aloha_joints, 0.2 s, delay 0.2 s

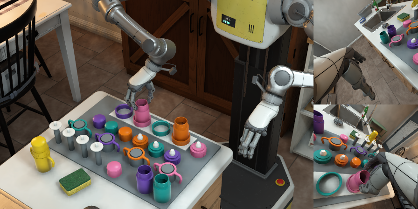R joints 78 52 -83 117 -132 89 -70, 553 -154 107, 0 0 -100, 91 -42 0, 43, tips 13 19 134, 26 78 135, 7 78 135, -11 47 60. L joints 28 76 -35 136 44 -75 65, 553 333 183, 0 0 -100, -100 -1 0, 104, tips 9 10 133, 25 -112 135, 7 -113 135, -11 -113 131. Torso joints 838. Base. Camera 1700 908 1366, -59 -51 -63, -63 77 -3
[0.496, 1.324, -0.607, 2.376, 0.767, -1.315, 1.139, 1.00, 0.009, 0.010, 0.133, 0.025, -0.112, 0.135, 0.007, -0.113, 0.135, -0.011, -0.113, 0.131, 1.359, 0.905, -1.453, 2.045, -2.304, 1.559, -1.216, 0.41, 0.013, 0.019, 0.134, 0.026, 0.078, 0.135, 0.007, 0.078, 0.135, -0.011, 0.047, 0.060, 0.838, 0.000, 0.000, 0.000]

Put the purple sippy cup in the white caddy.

[0.496, 1.323, -0.608, 2.374, 0.768, -1.314, 1.137, 1.00, 0.009, 0.010, 0.133, 0.025, -0.112, 0.135, 0.007, -0.113, 0.135, -0.011, -0.113, 0.131, 1.420, 0.866, -1.423, 1.949, -2.247, 1.516, -1.338, 0.64, 0.012, 0.007, 0.134, 0.026, 0.093, 0.135, 0.007, 0.093, 0.135, -0.011, 0.045, 0.066, 0.838, 0.000, 0.000, 0.000]
